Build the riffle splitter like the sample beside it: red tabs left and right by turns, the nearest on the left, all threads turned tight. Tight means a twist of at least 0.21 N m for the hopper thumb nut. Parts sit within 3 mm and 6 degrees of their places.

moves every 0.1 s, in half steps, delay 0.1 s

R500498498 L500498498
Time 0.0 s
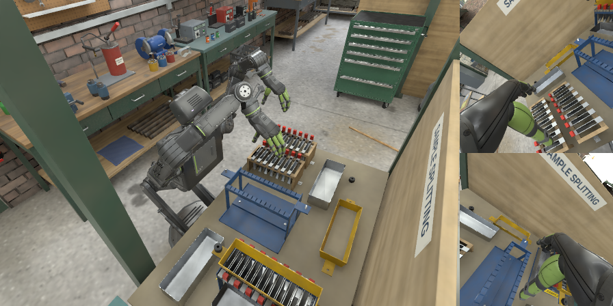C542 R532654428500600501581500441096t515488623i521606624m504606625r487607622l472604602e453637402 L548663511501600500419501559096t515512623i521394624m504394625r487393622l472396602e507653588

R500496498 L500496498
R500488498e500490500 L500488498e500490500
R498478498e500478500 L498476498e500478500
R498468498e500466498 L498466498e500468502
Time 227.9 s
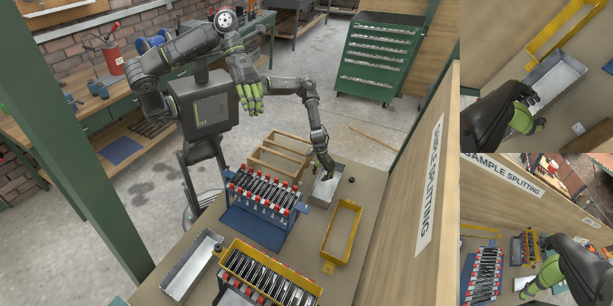C542 R514602419500600500544500410096t515488623i521606624m504606625r487607622l472604602e432584433 L605744470481598511425478562036t515479624i521428625m504428625r488427622l472425609e592661551

L498532500e502508487
L498516500e499508496
L496508503500500500500
hold
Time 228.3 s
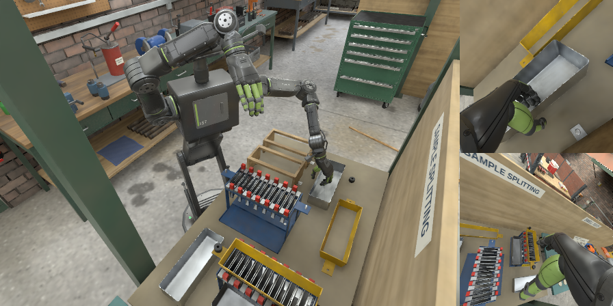C542 R514602419500600500544500410096t515488623i521606624m504606625r487607622l472604602e432584433 L605751470481598511425478562036t515479624i521428625m504428625r488427622l472425609e592664549

L498498500
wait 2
Lt500495500i500505500m500505500r500505500l500504500
hold
Lt500495500r500505500l500505500
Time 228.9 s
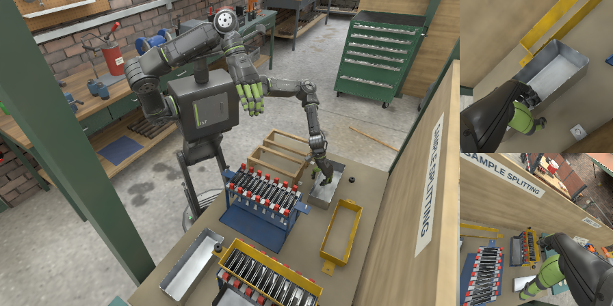C542 R514602419500600500544500410096t515488623i521606624m504606625r487607622l472604602e432584433 L605751470481598511425478562032t515477624i521430625m504430625r488429622l472427609e592664549

Lt500495500i500505500m500505500r500505500l500505500
Lt500496500i500505500m500505500r500505500l500505500
Lt500496500i500505500m500505500r500505500l500505500
Lt500496500i500505500m500505500r500505500l500505500
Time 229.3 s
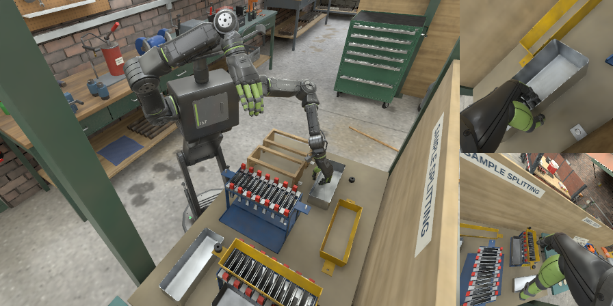C542 R514602419500600500544500410096t515488623i521606624m504606625r487607622l472604602e432584433 L605751470481598511425478562020t515471624i521436625m504436625r488436622l472433609e592664549

Lt500496500i500505500m500505500r500505500l500506500
Lt500496500i500505500m500505500r500505500l500506500
Lt500495500i500505500m500505500r500505500l500506500
Lt500495500i500505500m500505500r500505500l500506500
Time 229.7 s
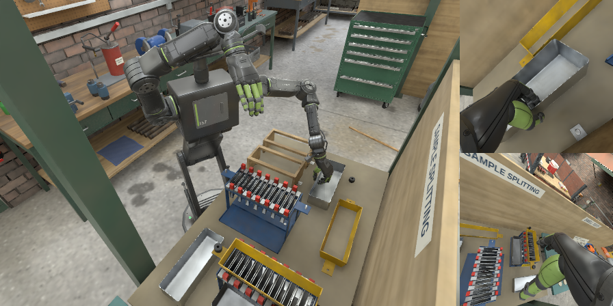C542 R514602419500600500544500410096t515488623i521606624m504606625r487607622l472604602e432584433 L605751470481598511425478562010t515466624i521442625m504442625r488442622l472440609e592664549

Lt500495500i500505500m500505500r500505500l500506500
Lt500495500i500506500m500505500r500505500
Lt500499500i500501500m500501500r500506500l501505500
Lt500493497i499504498m500501499
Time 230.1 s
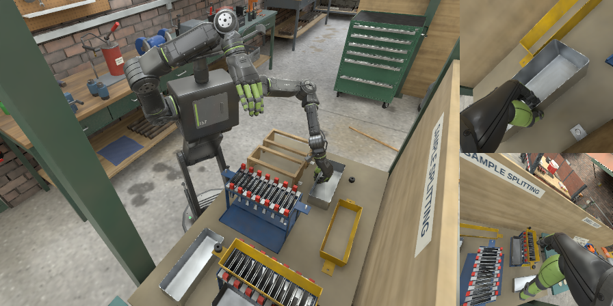C542 R514602419500600500544500410096t515488623i521606624m504606625r487607622l472604602e432584433 L606751470481598511425478562001t515463625i521446627m504447626r488448622l472447610e592664549

Lt501486494i499507496m500502498
Lt502482493i499509496m500503498
Lt502484494r500503498
Li499510496m500503498
Lt501484494
hold
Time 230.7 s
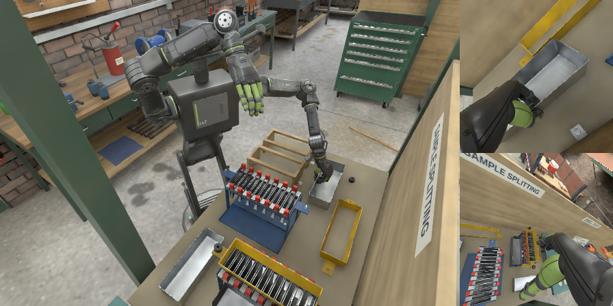C542 R514602419500600500544500410096t515488623i521606624m504606625r487607622l472604602e432584433 L605751470481598511425478562000t515461624i520446625m504448624r487451621l473450610e592664549

L498496500m501503499
L498490500497500494500
L496482503492500487500
L494474503488500482500
L493468505488500478500
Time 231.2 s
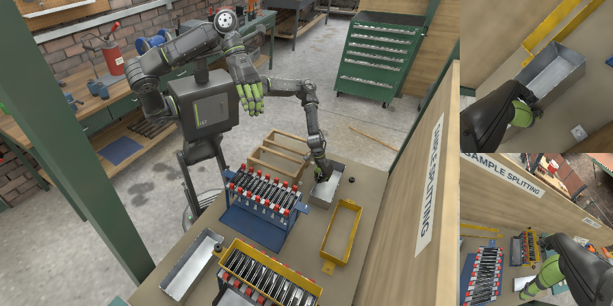C542 R514602419500600500544500410096t515488623i521606624m504606625r487607622l472604602e432584433 L606750470486599508424484563000t515460624i520446625m504448625r487451621l473450610e592663550

L493462503485500474500
L493458503483500475500
L494446503489500484500
L496432501t501486495i500512495l500501499
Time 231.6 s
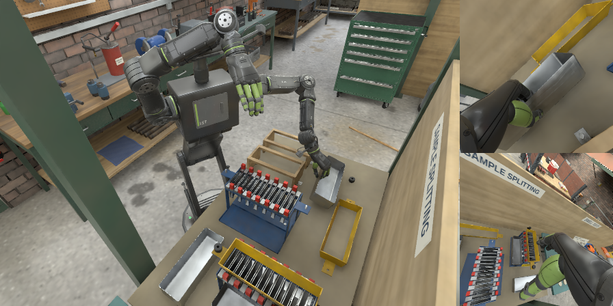C542 R514602419500600500544500410096t515488623i521606624m504606625r487607622l472604602e431584433 L605743470503600497423505564000t515459624i520445626m504448625r487451622l473449610e591659555

L498410500
L498390498
L496378501
L492374501500504500500
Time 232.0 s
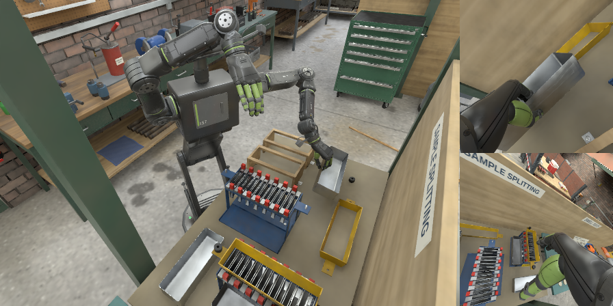C542 R514602419500600500544500410096t515488623i521606624m504606625r487607622l472604602e432584433 L605724470506600495423507564000t516460624i521445626m504448625r487451621l472450609e591650560

L482376499500516500500
L467386500500530500500
L453418499500544500500
L445454498500554500500
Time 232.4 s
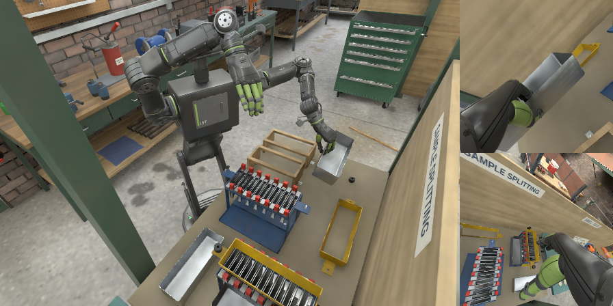C542 R514602419500600500544500410096t515488623i521606624m504606625r487607622l472604602e431584433 L601699470505600495431507572000t516459624i521445626m504448625r487451621l472450609e587640566

L441480499500556500500t499487495r501503499
L440492497498556498500
L440498497498558500500e492494512
L441498499500558500500
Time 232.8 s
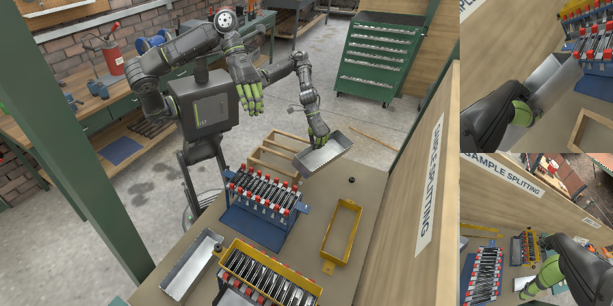C542 R514602419500600500544500410096t515488623i521606624m504606625r487607622l472604602e432584433 L589693470503600494467507594000t516460624i521445626m504448625r487451622l472450609e584634571

L441496499500556500500
L438496497500556500500
L440496497500556500500
L441498499500558500500
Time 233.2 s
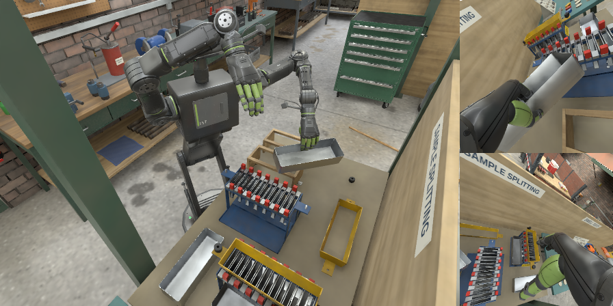C542 R514602419500600500544500410096t515488623i521606624m504606625r487607622l472604602e432584433 L576693469501600494509506599000t516460624i521445626m504448625r487451622l472450609e584635570

L441498499500558500500
L440506497500556500500
L447538498498550500500
L457574498498540500500
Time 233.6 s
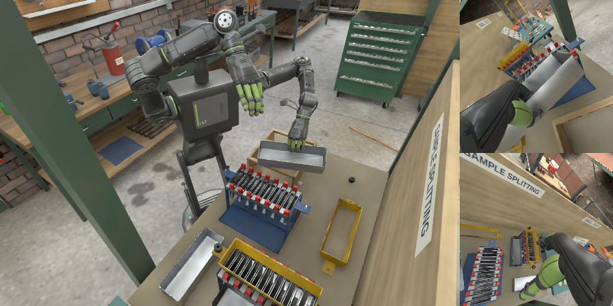C542 R514602419500600500544500410096t515488623i521606624m504606625r487607622l472604602e432584433 L563694469498600495550505587000t516460624i521445626m504448625r487451622l472450609e588642565

L474590501500522500500
L488588500500508500500
L496570501r501504498
L496546503
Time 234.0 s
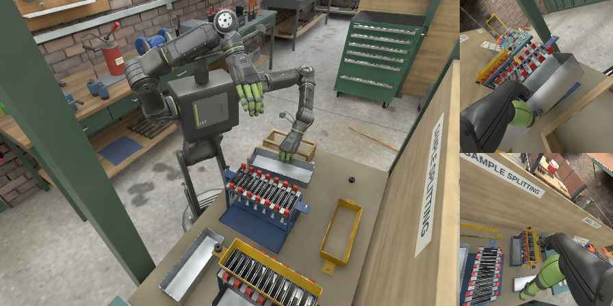C542 R514602418500600500544500410096t515488623i521606624m504606625r487607622l472604602e432584433 L558713468497600495566505575000t516460624i521445626m504448625r487451622l472450609e591650558

L498526502
L496512501
hold
hold
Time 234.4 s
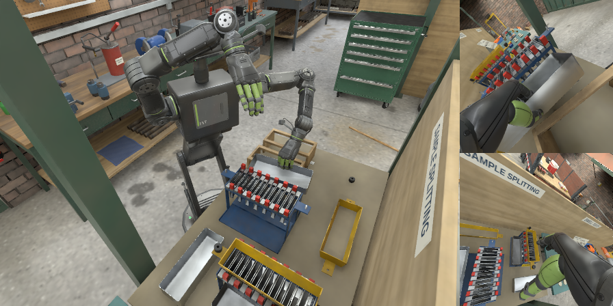C542 R514602419500600500544500410096t515488623i521606624m504606625r487607622l472604602e432584433 L558721468497600495566506575000t516460624i521445626m504448625r487451622l472450609e591653557

hold
L492512489498508500500
L484530479498516500500
L476546468500514500500t498487495
